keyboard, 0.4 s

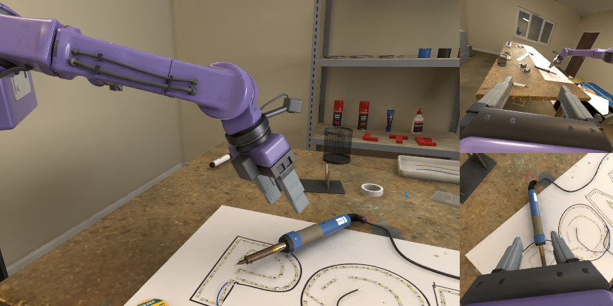R 88 252 495, 45 89 11, 54 -17 -82, 57. L -332 110 1105, 76 7 -65, -64 -9 -76, 94. Camera 351, -1 32 95, 100 2 0

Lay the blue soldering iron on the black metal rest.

R> d13 f24 x3
